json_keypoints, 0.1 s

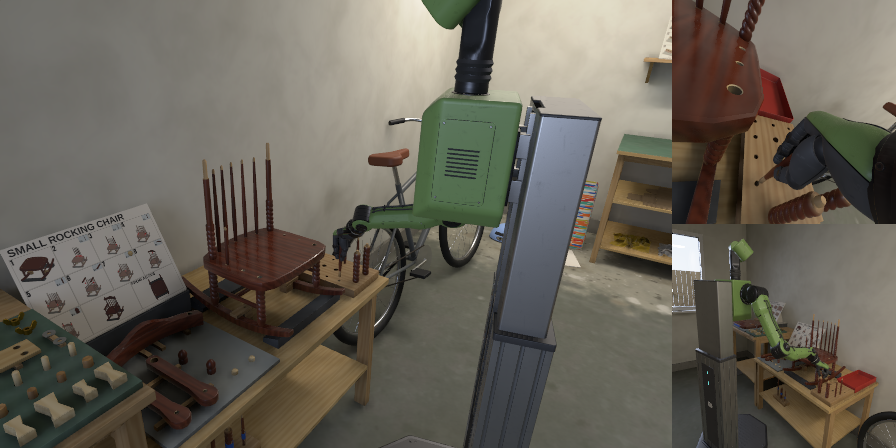R 431 -466 100, 5 -5 -100, 70 -71 7, 4, tips 15 35 124, 24 52 125, 6 55 125, -10 41 62. Base. Camera 17 917 838, 27 -88 -39, -95 -31 3
{"arm": {"points": [424.8, -459.8, 219.9, 422.6, -457.1, 99.3, 439.4, -473.9, 101.0], "thumb": [14.8, 35.0, 123.9], "index": [23.6, 52.2, 125.4], "middle": [5.8, 55.5, 125.0], "ring": [-9.9, 40.5, 61.5]}, "base": [0.0, 0.0, 0.000]}

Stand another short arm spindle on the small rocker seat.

{"arm": {"points": [420.8, -457.3, 260.7, 420.1, -455.7, 140.3, 432.8, -471.4, 141.7], "thumb": [15.0, 39.1, 122.6], "index": [22.5, 49.4, 124.0], "middle": [5.8, 52.5, 124.0], "ring": [-9.9, 41.5, 59.5]}}
